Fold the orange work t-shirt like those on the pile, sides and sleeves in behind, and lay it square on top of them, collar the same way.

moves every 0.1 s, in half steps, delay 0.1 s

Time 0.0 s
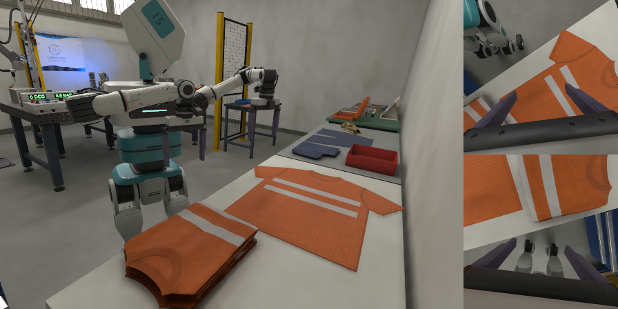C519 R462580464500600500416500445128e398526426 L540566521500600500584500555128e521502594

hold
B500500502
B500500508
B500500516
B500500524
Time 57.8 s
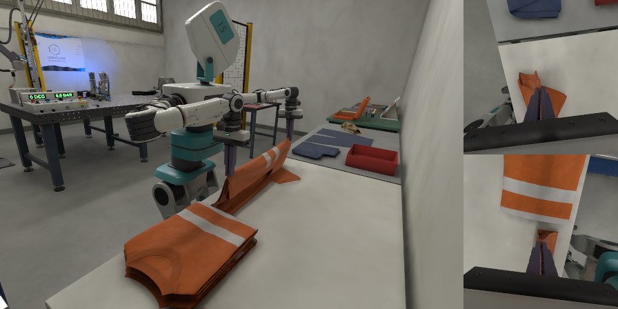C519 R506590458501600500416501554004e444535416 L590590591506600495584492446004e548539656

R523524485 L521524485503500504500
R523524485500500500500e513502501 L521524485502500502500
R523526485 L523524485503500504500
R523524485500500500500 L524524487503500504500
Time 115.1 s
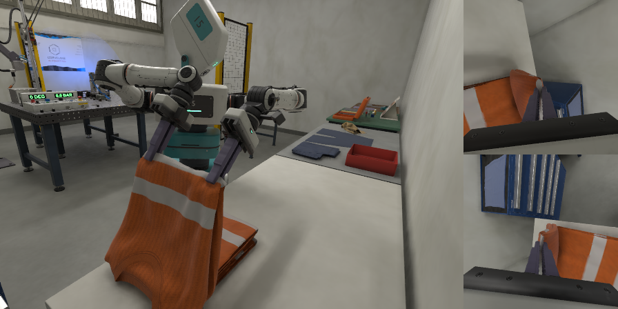C519 R449558410466581452546559566007e400505464 L495558379458568439461426445008e563519483

R518526527 L518526527504502497500
R518526527504500497500 L518526527505500497500e520498518
R518526527 L518526527
R517526525504502497500 L518526527504500497500
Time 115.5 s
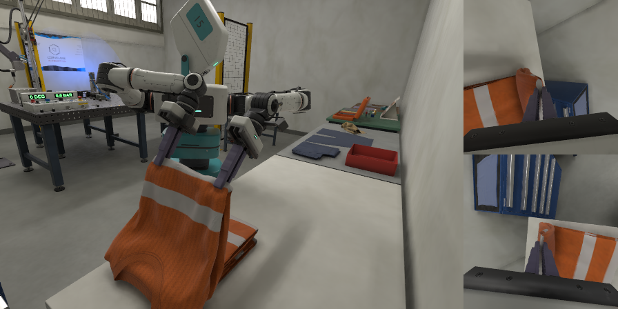C519 R453564415468582453547557567007e402507464 L499564385459570441460429443008e568520487

R517528525 L518528527505500497500
R519528525504500497500e513500501 L517528525
R518528527e513490505 L517528525504502497500
R517526525504500497500e513494503 L517528525505502497500
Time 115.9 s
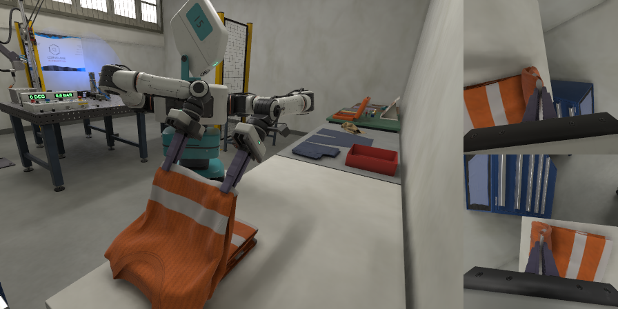C519 R457571421469584455548555568007e405507464 L503570390460572443459431441008e572522491

R517528525e512506500 L516528525504500497500
R516530525504500497500 L516530525504500497500
R517528525 L517530525504500497500
R517528523504502497500 L517530523504500497500
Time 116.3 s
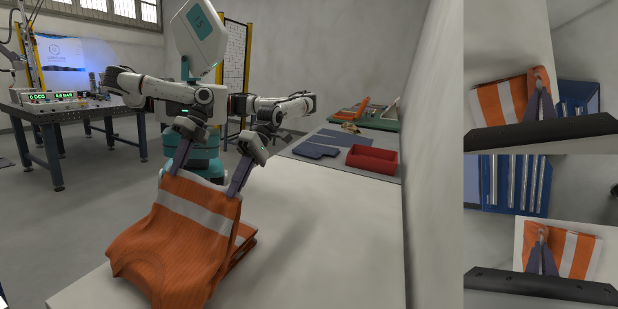C519 R461577427470585456549553570007e407509463 L506577396462575445457433439008e575524494

R517530523 L517530523504500497500
R517530523504500497500 L515530523504502497500
R515530523 L515530523504500497500e511502514
R515530523 L515530523504500497500
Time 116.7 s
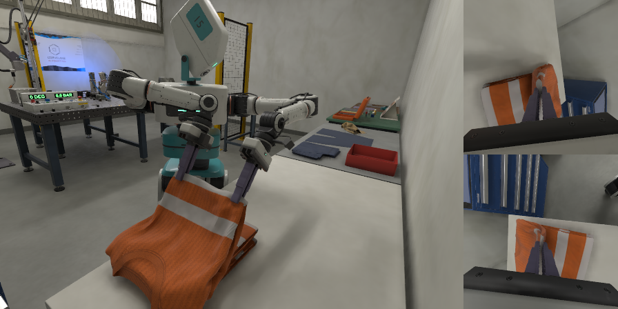C519 R465584432471586458550551570007e410512463 L510584401463577447456436437008e578525497

R515530523504500497500 L515528523504500497500
R517530523 L515532523504500497500
R517532523504500497500 L515532521504500497500
R517532523 L517532521504500497500
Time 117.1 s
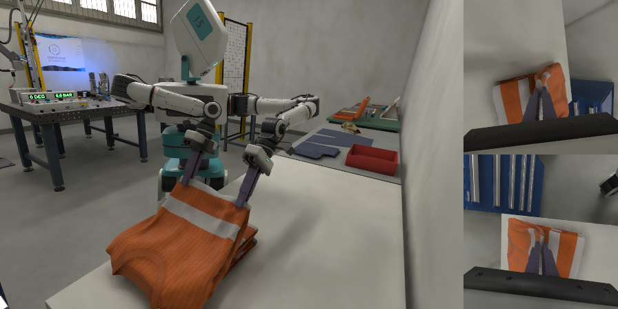C519 R468591437472587460550549572007e414516463 L513591406465578449455438436008e581527501

R515530521 L515532521504502497500
R515532521504500497500 L515532521504502497500
R515532521 L515530521504500497500
R514532519 L515532521
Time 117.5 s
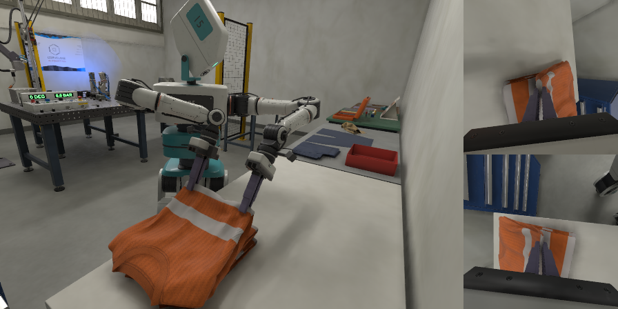C519 R472598441473588461551547572007e417520463 L516598411466580451453440435008e583529504

R515532521504502497500 L515534521504500499500
R515530521 L514532519504500497500
R512530518 L512528518504500497500e506500511
R512528516502500500500e510528500 L510526516e506500507
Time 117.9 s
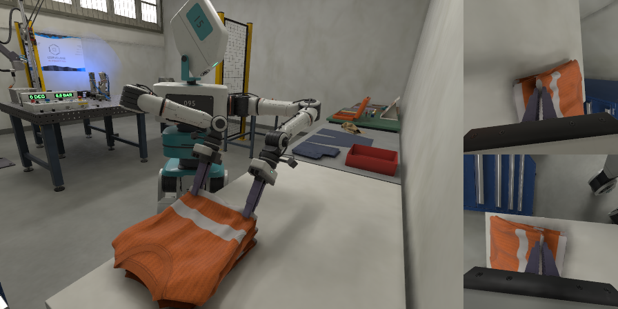C519 R475605446474589463552546573007e421524463 L519605415467582453453442433008e585531506

R509524514502500498500e504528497 L509524514
R509520512502500498500 L509522512502500498500
R508518511 L506520511504500497500
R506516509502500500500 L506516509
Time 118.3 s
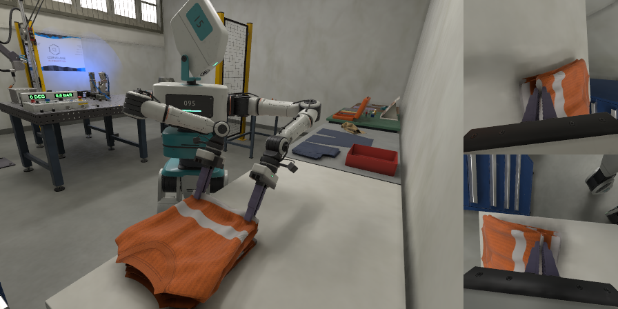C519 R477609449474589463552545573007e422528463 L521609418468583454452444433008e585532507

R506514507 L506514507
R503510505502500498500 L504510507
R503508505 L503508505
L503506504502500500500
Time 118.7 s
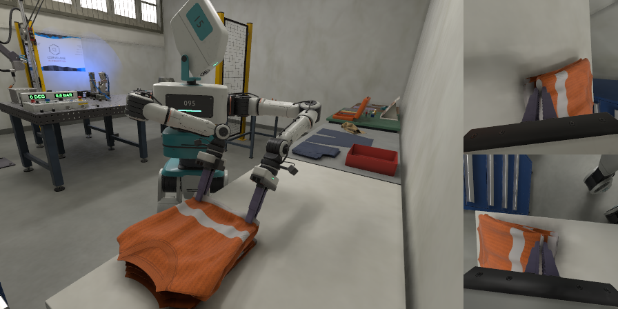C519 R477612450475590464552544573007e423530463 L522612419468583454452444433008e586533508

hold
hold
hold
hold
hold
hold
hold
hold
L500500500
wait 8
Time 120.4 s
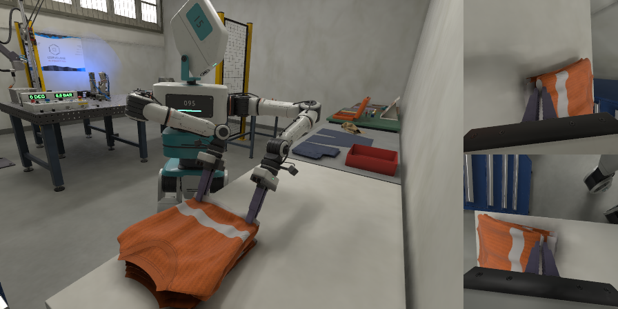C519 R477612450475590464552544573007e423530463 L522612419468583454452444432008e586533508

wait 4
R503502504 L502502502
R503502505504500497500 L503502504
R503502505505500497500 L503502505502500498500
R505502505507500496500 L506502507504500497500
R505504505507500496500 L505502505
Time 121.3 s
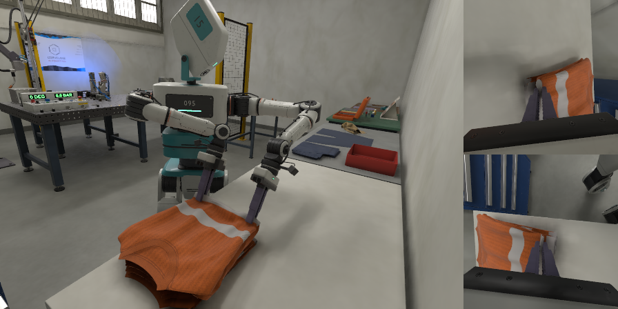C519 R478612451476591466552542574007e423530463 L523612420468583455452445432008e586533509

R505504505504500497513 L505502503502500500512
R503502505 L503502504
R503500504502500498525 L500500502502500500524
hold
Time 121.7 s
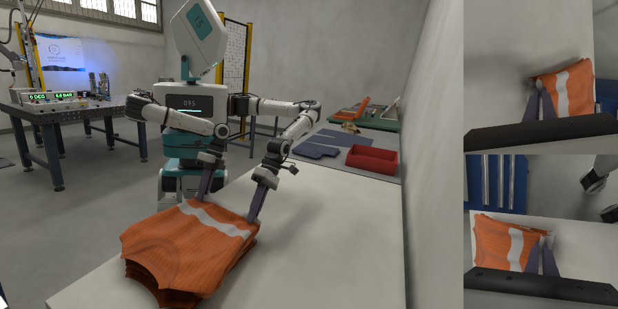C519 R479612452477592467553540575029e422530463 L523612421469584456452446432019e586533509

R500496498502500500508 L500494498500500500510
R500494498 L500494498
R500494498500500500504 L500494500500500500505
R500494500 L500494500
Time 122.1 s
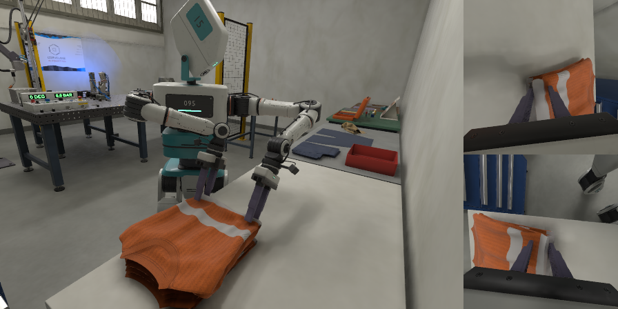C519 R479611451478592468553539575044e422530463 L523611421469584456452446431045e586533509

R500492502 L500492502
R503492504 L503492504
R503492505 L503490504498500500500
R504488507502500500500 L503488505
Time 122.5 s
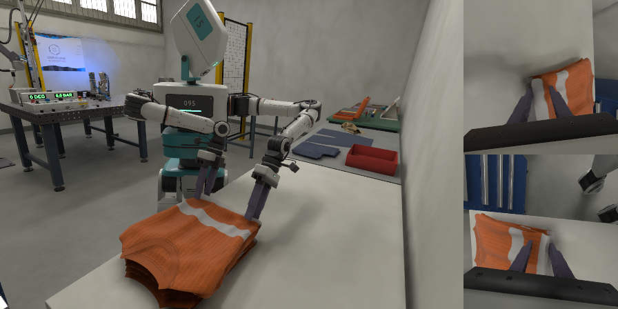C519 R479610452478592468553539575044e422529463 L524610421469584456452446431045e587532511

R506482509504500497503 L504484507498500500503
R506478507504500497500 L506478507
R504474507504498497504 L506474507498500502504
R503468505505498497500 L504470507
